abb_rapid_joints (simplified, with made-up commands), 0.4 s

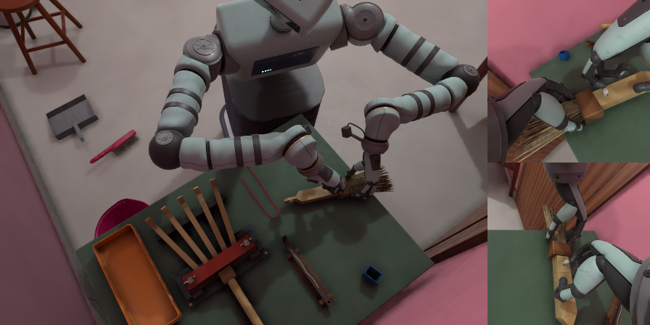R joints 112 55 -73 111 99 -73 58, 544 -2 37, -3 -4 -100, 65 75 -5, 21, tips 13 16 90, 14 63 92, 5 37 62. L joints 84 62 -49 126 81 -92 124, 556 77 20, 0 -43 -90, -99 -10 5, 40, tips 8 -11 106, 23 -61 106, 3 -67 106. Torso joints 72. Base. Camera 856 -251 947, -43 6 -90, 25 97 -5
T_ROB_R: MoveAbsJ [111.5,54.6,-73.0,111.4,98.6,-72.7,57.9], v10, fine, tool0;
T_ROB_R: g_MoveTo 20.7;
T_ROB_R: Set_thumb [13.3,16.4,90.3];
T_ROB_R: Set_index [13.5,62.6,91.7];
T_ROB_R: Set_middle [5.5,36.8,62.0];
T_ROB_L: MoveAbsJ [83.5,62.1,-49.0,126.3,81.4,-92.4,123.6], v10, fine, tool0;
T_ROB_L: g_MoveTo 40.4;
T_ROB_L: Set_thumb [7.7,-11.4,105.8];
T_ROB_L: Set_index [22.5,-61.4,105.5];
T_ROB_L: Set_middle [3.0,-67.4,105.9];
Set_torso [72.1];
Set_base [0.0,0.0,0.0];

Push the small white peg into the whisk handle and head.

T_ROB_R: MoveAbsJ [110.6,54.5,-73.3,111.9,97.2,-72.2,58.2], v30, fine, tool0;
T_ROB_R: Set_thumb [13.7,15.8,90.5];
T_ROB_R: Set_index [13.5,61.5,91.5];
T_ROB_R: Set_middle [5.5,36.8,62.1];
T_ROB_L: MoveAbsJ [83.3,61.9,-49.2,126.3,80.9,-92.4,123.6], v10, fine, tool0;
T_ROB_L: g_MoveTo 25.1;
T_ROB_L: Set_thumb [10.6,-40.7,100.4];
T_ROB_L: Set_index [20.4,-48.1,102.5];
T_ROB_L: Set_middle [3.2,-52.8,102.3];
Set_base [0.1,0.2,0.0];
